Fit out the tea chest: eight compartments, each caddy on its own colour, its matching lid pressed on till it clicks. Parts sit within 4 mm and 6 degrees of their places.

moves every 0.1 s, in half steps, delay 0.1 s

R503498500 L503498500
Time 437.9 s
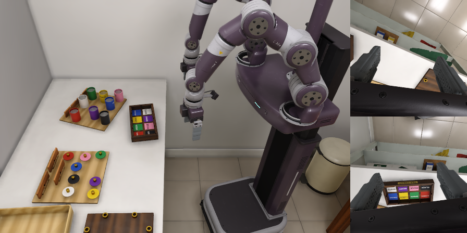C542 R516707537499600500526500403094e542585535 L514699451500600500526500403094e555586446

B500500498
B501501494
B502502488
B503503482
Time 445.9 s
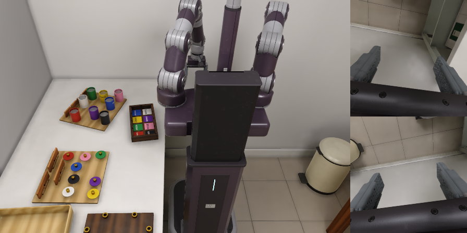C542 R611743566500600501400500501094e603620542 L529734591500600500400500501094e514621552

R500500497 L500500497
R500500497
hold
hold
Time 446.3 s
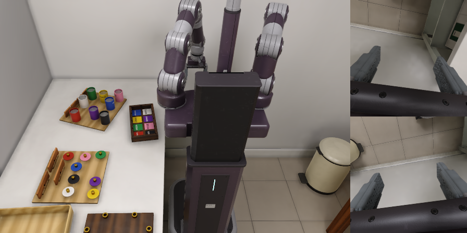C542 R611743566500600501400500501094e603621541 L529734591500600500400500501094e514621552

L480500498
L457500494502502501495
L431500493500504503500
L411500491500506503495
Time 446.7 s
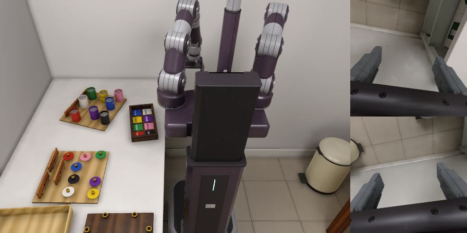C542 R611743566500600501400500501094e603621542 L521735590500600501400500502089e510620552

L396500491500506503500
L388500489501506506496
L384500491501506506500
L383502489501506506496
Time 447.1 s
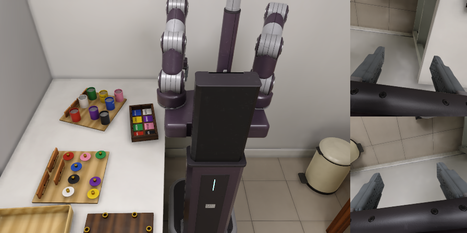C542 R611743566500600501400500501094e603621542 L498735589498600501400498507081e497618552

L385502490501506506500
L382500490500506507496
L384500491500506507500
L384500491503506507496
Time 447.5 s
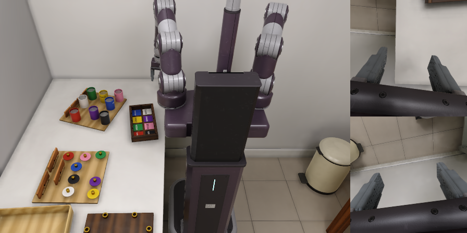C542 R611743566500600501400500501094e603621542 L476735588495600502401495511073e487619551

L382502490503506507500
L382502490500506507495
L382502490500506507500
L382504490501506506496
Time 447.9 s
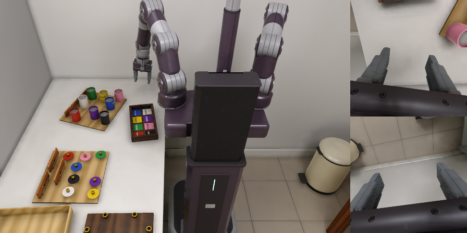C542 R611743566500600501400500501094e603621542 L448736586491600503402491516064e470621550

L384504491501506506500
L384506491500506507496
L384508491501506508500
L385510490500506507496
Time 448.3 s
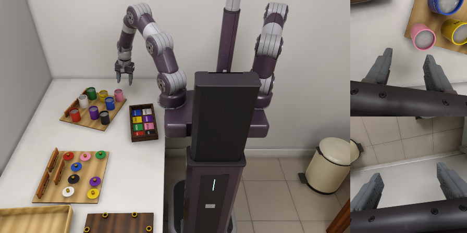C542 R611743566500600501400500501094e603621542 L426738585489599504403488520056e461625549

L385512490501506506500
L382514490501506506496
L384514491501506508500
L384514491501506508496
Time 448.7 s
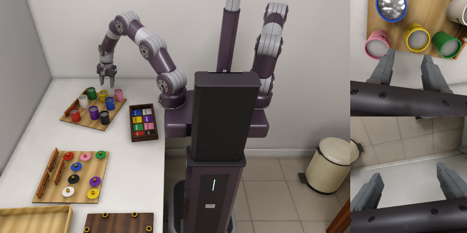C542 R611743566500600501400500501094e603621542 L402741583486599505404486524048e447633547

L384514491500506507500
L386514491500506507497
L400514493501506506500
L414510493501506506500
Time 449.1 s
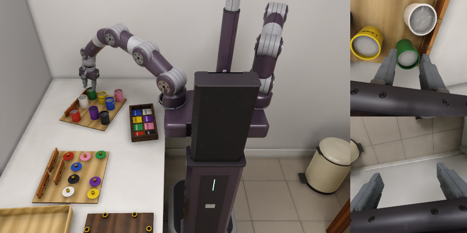C542 R611743566500600501400500501094e603621542 L375744581483598506406482529041e433651545

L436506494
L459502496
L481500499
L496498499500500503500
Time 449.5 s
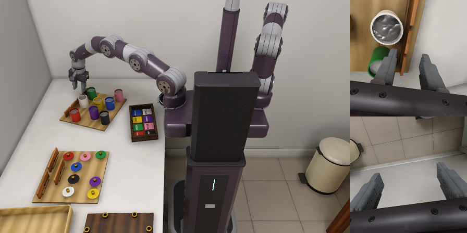C542 R611743566500600501400500501094e603621542 L365746581482598506407481531041e429660544

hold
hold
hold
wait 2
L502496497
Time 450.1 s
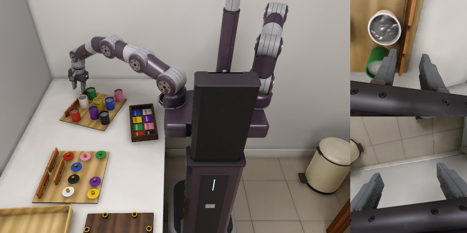C542 R611743566500600501400500501094e603621542 L365746581481598506407480531041e429659544

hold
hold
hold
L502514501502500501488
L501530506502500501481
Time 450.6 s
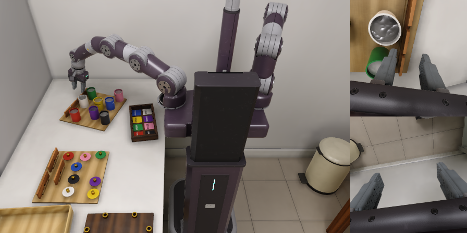C542 R611743566500600501400500501094e603621542 L365746581480598506407479531041e429660544

L501546506
L499552504
L502544501
L503528500500502500491
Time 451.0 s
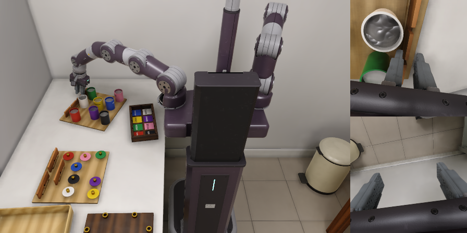C542 R611743566500600501400500501094e603621542 L365757582481598507407480530022e428669545

L508510496
L512502494
hold
hold
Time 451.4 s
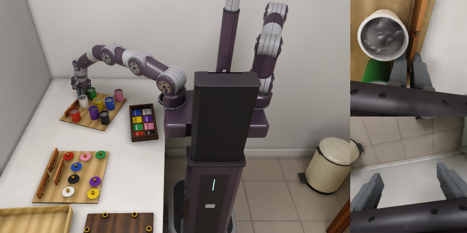C542 R611743566500600501400500501094e603621542 L366759581481598507407480531013e428669545

hold
L503496500500500500495
hold
hold
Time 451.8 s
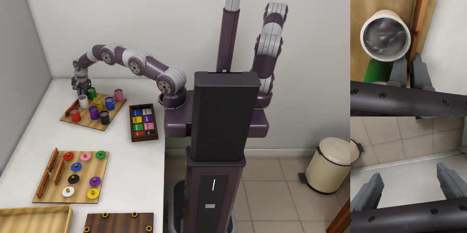C542 R611743566500600501400500501094e603621542 L366759582481598507407480531006e428669545

L502498497502500501497
hold
hold
L504492498
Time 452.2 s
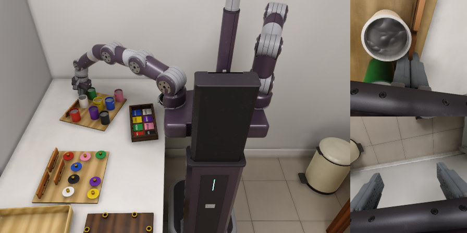C542 R611743566500600501400500501094e603621542 L366759582480598507407479531005e428668545

L504482498
L505474496
L504468498
L504464498
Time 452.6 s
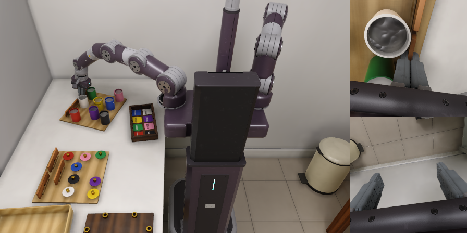C542 R611743566500600501400500501094e603621542 L366756581480598507407479531005e428664545

L501460498
L501444498498498499500
L506422499
L533422499500494497500
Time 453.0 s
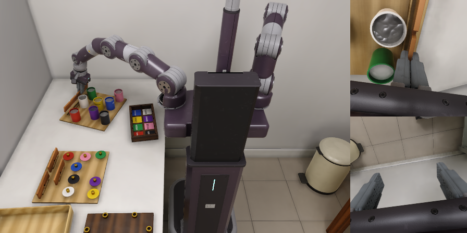C542 R611743566500600501400500501094e603621542 L366748581480598507407479531005e429659544

L574442499499488494500
L604468498500484493500
L616484499500484490500
L620492499500482490500
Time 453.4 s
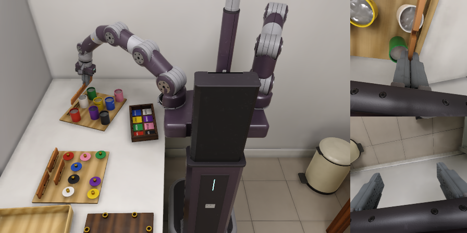C542 R611743566500600501400500501094e603621542 L379736581482598506405481524005e437642544

L619496498500482490500
L619498498500484490500
L619498498500484490500
L619498498498482489500
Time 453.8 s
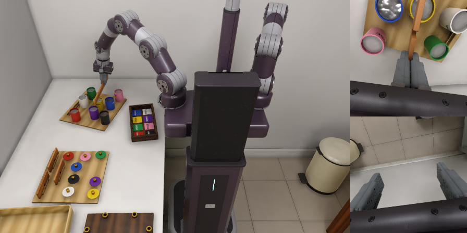C542 R611743566500600501400500501094e603621542 L408735581488599504401488510005e451629545

L622500498498482489500
L619502498500482490500
L620504496499482492500
L612506498499484492500
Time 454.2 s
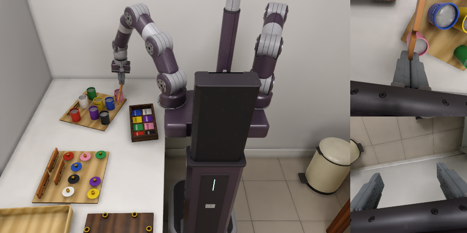C542 R611743566500600501400500501094e603621542 L433735581494600502400494496005e463623546

L599506499499486492500
L577504498499488492500
L556504498499490494500
L533502499
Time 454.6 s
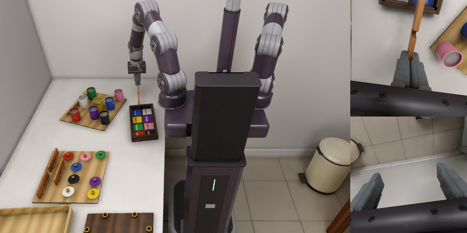C542 R611743566500600501400500501094e603621542 L450737581498600500401498488005e469621548

hold
hold
hold
hold
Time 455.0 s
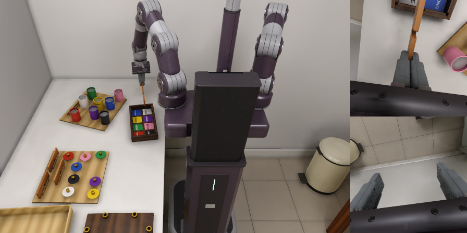C542 R611743566500600501400500501094e603621542 L454737581499600500401499485005e471621548

hold
B496500500
B485500500
L501498496 B469500500
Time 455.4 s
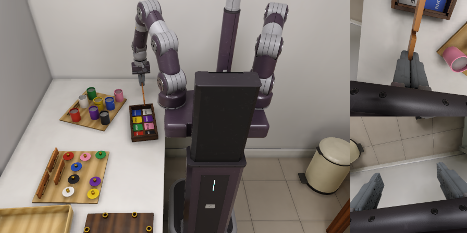C542 R611743565500600500400500501094e603621541 L454737581499600500401499485005e471621548

B456500500
B447500501
B445500501
B447499500
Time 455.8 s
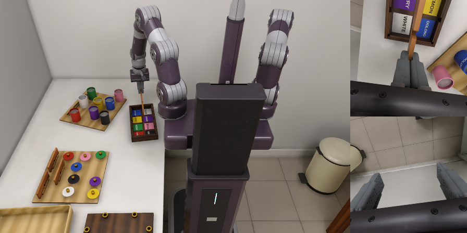C542 R611743544500600501400500501094e603620524 L454737560499600500401500485005e471621530

B456499500
B470500500
B485500500
L500502507498500499500
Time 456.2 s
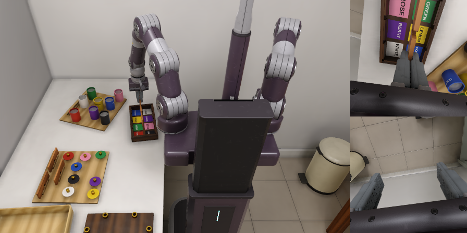C542 R611742527500600501400500501094e603621504 L454737542499600501401500485005e471621510

L500502507
hold
hold
hold
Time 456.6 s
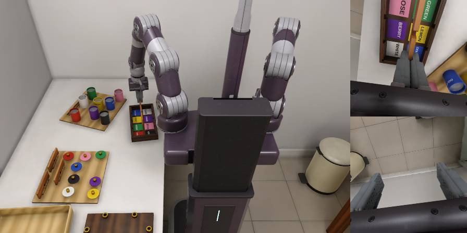C542 R611743529500600500400500500094e603621504 L454737544500600500401500485005e471621511

hold
hold
hold
L501512498
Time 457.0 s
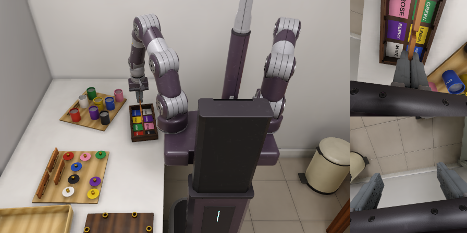C542 R611743528500600501400500500094e603621504 L454737544500600500401500485005e471621511

L501528498
L501542498
L502548501
L502540501
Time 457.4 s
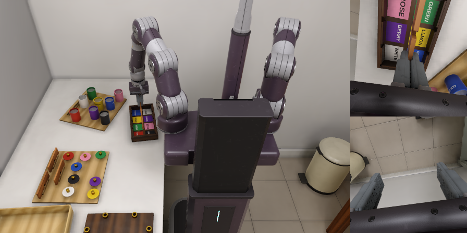C542 R611743528500600501400500500094e603621504 L454744544500600500401500485005e469625514

L501526498
L501512498
hold
hold
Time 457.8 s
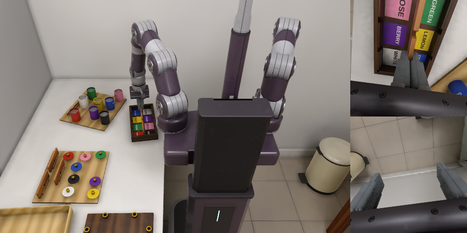C542 R611743528500600501400500500094e603621504 L454750544500600500401500485005e468630517

hold
L504508501
L509520501
L507522500
L503520500
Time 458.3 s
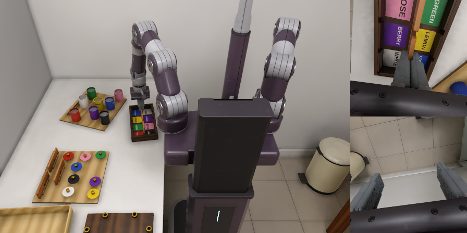C542 R611743528500600501400500500094e603621504 L455752545500600500401500485005e468631519

L498526499
L498532499
L501528498
L501520498
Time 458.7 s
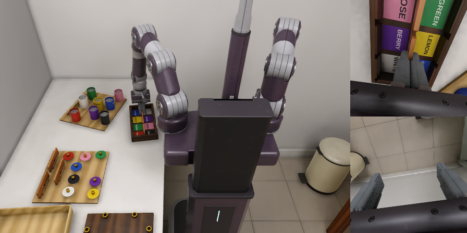C542 R611743528500600501400500500094e603621504 L455758545500600500401500485005e467636521

L501508498
hold
hold
L501502498
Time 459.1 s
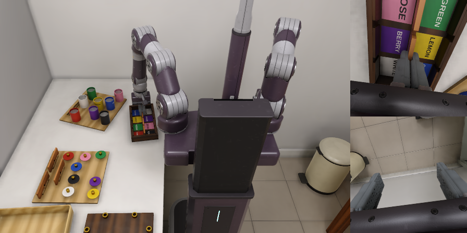C542 R611743528500600501400500500094e603621504 L456760545500600500401500485005e466638522

L500500497500500500512
hold
hold
hold
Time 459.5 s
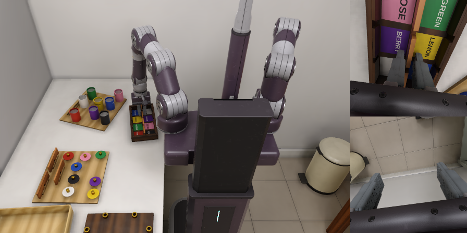C542 R611743528500600501400500500094e603621504 L455760545500600500401500485017e466638522

L501494498
L501478498
L496462495
L478456472500500500503
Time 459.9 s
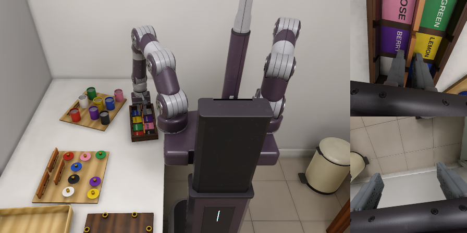C542 R611743528500600501400500500094e603621504 L455759545500600500401500485017e467636521

L459456447500502500504
L441468424498504499500
R500498497 L432480413498504499500
L429488410500504500500
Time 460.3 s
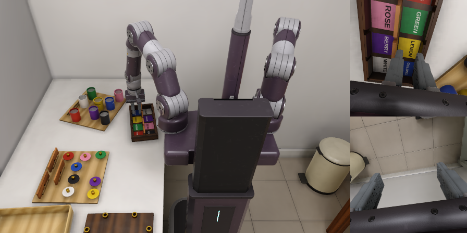C542 R611743528500600501400500500094e603621504 L445750533500600500401500487021e460628509

L429490410500504500504
L426492407499504502500
L425492408499504502500
L425492408499504502500
